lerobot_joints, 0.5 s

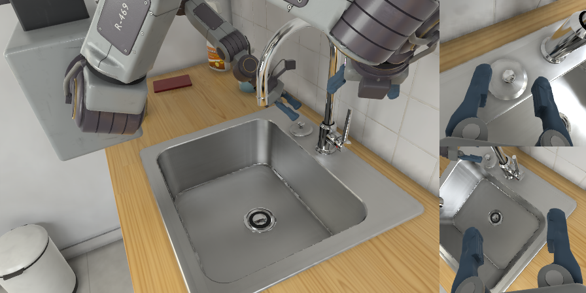R joints 156 19 -44 93 -68 -44 138, 404 -345 469, 35 52 -78, 78 -63 -7, 72. L joints 102 8 47 89 12 18 128, 499 -28 240, 56 -49 -67, -66 -75 0, 46. Torso joints 520. Camera 49 -680 712, 25 76 -59, 91 -39 -11
{"right_j1.pos": 155.7, "right_j2.pos": 18.8, "right_j3.pos": -44.0, "right_j4.pos": 92.7, "right_j5.pos": -67.8, "right_j6.pos": -43.5, "right_j7.pos": 138.2, "right_grip.pos": 100, "left_j1.pos": 102.2, "left_j2.pos": 8.1, "left_j3.pos": 46.8, "left_j4.pos": 88.6, "left_j5.pos": 11.8, "left_j6.pos": 18.0, "left_j7.pos": 127.9, "left_grip.pos": 63, "t1.pos": 519.6}

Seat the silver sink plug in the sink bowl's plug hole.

{"right_j1.pos": 155.7, "right_j2.pos": 18.8, "right_j3.pos": -44.0, "right_j4.pos": 92.7, "right_j5.pos": -67.8, "right_j6.pos": -43.5, "right_j7.pos": 138.2, "right_grip.pos": 100, "left_j1.pos": 95.0, "left_j2.pos": 3.6, "left_j3.pos": 45.5, "left_j4.pos": 78.3, "left_j5.pos": 8.8, "left_j6.pos": 16.4, "left_j7.pos": 125.6, "left_grip.pos": 63, "t1.pos": 519.7}
